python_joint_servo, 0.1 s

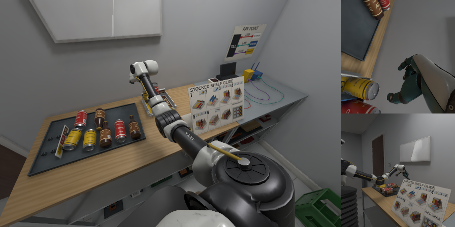R joints 59 13 63 22 -68 -71, 737 -346 207, 53 -42 -74, 64 77 1, 46, tips 15 5 125, 15 88 126, 6 43 75, -10 41 65, -21 39 60. Torso joints 357. Base. Head -40 43. Camera 64 -55 602, 54 -47 -70, -64 -77 2
arm.servo_j([1.037, 0.221, 1.098, 0.375, -1.192, -1.232])
arm.gripper.move(0.046)
arm.move_thumb(0.015, 0.005, 0.125)
arm.move_index(0.015, 0.088, 0.126)
arm.move_middle(0.006, 0.043, 0.075)
arm.move_ring(-0.010, 0.041, 0.065)
arm.move_little(-0.021, 0.039, 0.060)
torso.move(0.357)
base.move(0.000, 0.000, 0.000)
head.move(-0.698, 0.749)

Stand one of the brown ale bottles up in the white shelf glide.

arm.servo_j([1.033, 0.220, 1.109, 0.375, -1.196, -1.229])
arm.gripper.move(0.045)
arm.move_ring(-0.010, 0.041, 0.066)
base.move(0.001, 0.000, -0.001)
head.move(-0.696, 0.749)
